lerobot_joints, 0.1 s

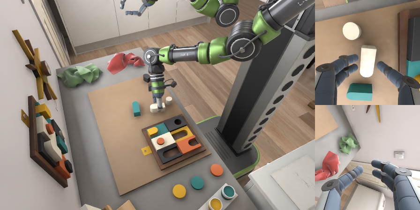R joints 25 -10 141 0 -110 0, 456 -398 1162, 78 -37 -50, 45 -22 87, 17, tips 0 -17 145, 12 16 146, -12 17 147. L joints -47 25 47 -32 -95 -54, 446 -88 832, -1 -1 -100, 26 96 -2, 38, tips 0 28 145, 12 -27 146, -12 -27 147. Torso joints 778. Base. Camera 700 478 1542, -27 -60 -76, -91 42 -1
{"right_j1.pos": 25.2, "right_j2.pos": -10.4, "right_j3.pos": 140.6, "right_j4.pos": 0.2, "right_j5.pos": -110.1, "right_j6.pos": 0.4, "right_grip.pos": 13, "right_thumb_x.pos": 0.0, "right_thumb_y.pos": -17.5, "right_thumb_z.pos": 145.1, "right_index_x.pos": 11.5, "right_index_y.pos": 16.5, "right_index_z.pos": 146.4, "right_middle_x.pos": -11.5, "right_middle_y.pos": 16.8, "right_middle_z.pos": 147.1, "left_j1.pos": -47.0, "left_j2.pos": 25.4, "left_j3.pos": 46.9, "left_j4.pos": -32.4, "left_j5.pos": -94.6, "left_j6.pos": -54.4, "left_grip.pos": 30, "left_thumb_x.pos": 0.0, "left_thumb_y.pos": 28.2, "left_thumb_z.pos": 145.2, "left_index_x.pos": 11.5, "left_index_y.pos": -27.2, "left_index_z.pos": 146.4, "left_middle_x.pos": -11.5, "left_middle_y.pos": -27.3, "left_middle_z.pos": 147.0, "t1.pos": 777.6, "forward.pos": 0.0, "left.pos": 0.0, "turn_left.pos": 0.0}

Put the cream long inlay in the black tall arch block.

{"right_j1.pos": 25.2, "right_j2.pos": -10.5, "right_j3.pos": 140.6, "right_j4.pos": 0.2, "right_j5.pos": -110.1, "right_j6.pos": 0.4, "right_grip.pos": 13, "right_thumb_x.pos": 0.0, "right_thumb_y.pos": -17.3, "right_thumb_z.pos": 145.1, "right_index_x.pos": 11.5, "right_index_y.pos": 16.4, "right_index_z.pos": 146.4, "right_middle_x.pos": -11.5, "right_middle_y.pos": 16.9, "right_middle_z.pos": 147.0, "left_j1.pos": -47.1, "left_j2.pos": 25.9, "left_j3.pos": 45.2, "left_j4.pos": -32.4, "left_j5.pos": -93.6, "left_j6.pos": -53.7, "left_grip.pos": 30, "left_thumb_x.pos": 0.0, "left_thumb_y.pos": 27.6, "left_thumb_z.pos": 145.2, "left_index_x.pos": 11.5, "left_index_y.pos": -26.8, "left_index_z.pos": 146.3, "left_middle_x.pos": -11.5, "left_middle_y.pos": -27.4, "left_middle_z.pos": 147.0, "t1.pos": 777.6, "forward.pos": 0.1, "left.pos": 0.2, "turn_left.pos": 0.0}
